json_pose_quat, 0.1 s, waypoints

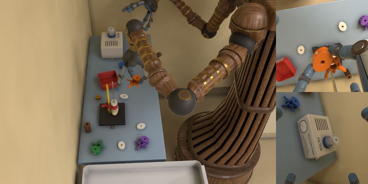R 646 -328 200, 63 59 -50, 73 -66 16, 195, tips 0 -110 179, 109 0 179, 0 109 179, -109 0 179. L 559 281 247, -4 5 -100, -71 70 7, 44, tips 0 31 178, 116 0 177, 0 -32 179, -116 0 177. Base. Camera 412 1451 1328, 9 -70 -71, -99 -12 0
{"right": {"position": [0.646, -0.328, 0.200], "rotation": [0.140, -0.775, -0.388, -0.479], "gripper": 0.195, "thumb": [0.000, -0.110, 0.179], "index": [0.109, 0.000, 0.179], "middle": [0.000, 0.109, 0.179], "ring": [-0.109, 0.000, 0.179]}, "left": {"position": [0.559, 0.281, 0.247], "rotation": [0.009, 0.389, -0.921, -0.033], "gripper": 0.044, "thumb": [0.000, 0.031, 0.178], "index": [0.116, 0.000, 0.177], "middle": [0.000, -0.032, 0.179], "ring": [-0.116, 0.000, 0.177]}, "base": [0.000, 0.000, 0.000]}

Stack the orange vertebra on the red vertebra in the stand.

{"right": {"position": [0.646, -0.328, 0.199]}, "left": {"position": [0.583, 0.294, 0.271], "rotation": [0.001, 0.261, -0.964, -0.046], "gripper": 0.030, "thumb": [0.000, 0.023, 0.175], "middle": [0.000, -0.019, 0.174]}, "base": [0.000, 0.000, 0.001]}
